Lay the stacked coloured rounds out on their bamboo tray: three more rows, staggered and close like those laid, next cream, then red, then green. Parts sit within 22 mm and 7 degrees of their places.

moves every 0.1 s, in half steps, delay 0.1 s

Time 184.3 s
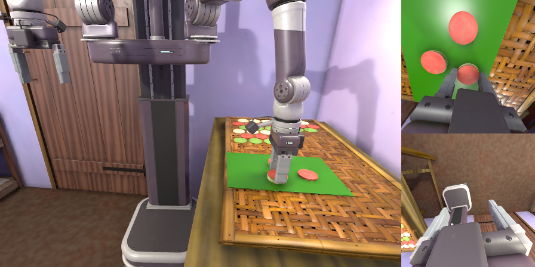C522 R395522393500600499400500502094e399403424 L551582377499600501491501400052e539459397

hold
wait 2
L501496502
L501480506
L503466516
L512466548
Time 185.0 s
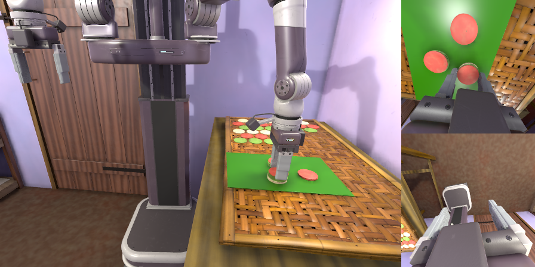C522 R395522393500600499400500502094e399403424 L552579377500600501491500400050e539457398

L522474578
L528486595
L531498601
L530502603
L530504603
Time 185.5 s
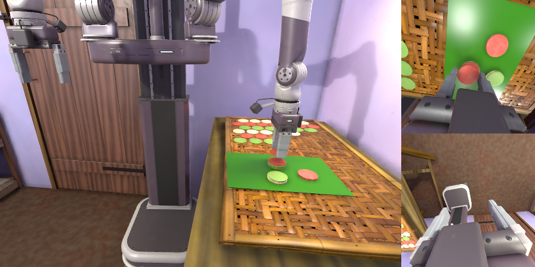C522 R395522393500600499400500502094e399403424 L559575400499600500491500400050e549449408

L529502601
Re501500502 L529502601e558500570
L530502603e555502578
L530504603e549504583
L530502603
